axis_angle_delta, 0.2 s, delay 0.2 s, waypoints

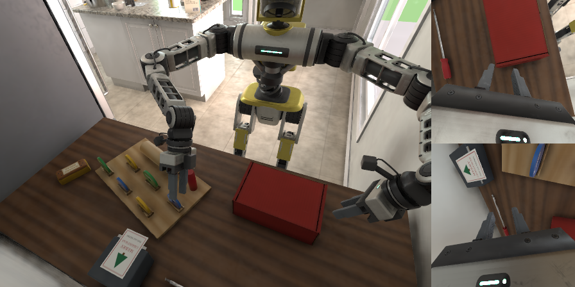R 640 -128 978, 56 10 -82, -83 7 -56, 38. L 548 291 985, -3 -51 -86, -87 44 -24, 38. Base. Camera 914 131 1519, -64 -30 -71, -37 93 -6

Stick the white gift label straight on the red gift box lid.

right position: 6.9 -8.2 -2.0; rotation: -0.56 -0.80 -0.23 12.2
left position: 0.0 0.0 0.0; rotation: -0.30 0.93 0.23 0.3
base: 0.0 0.0 0.0
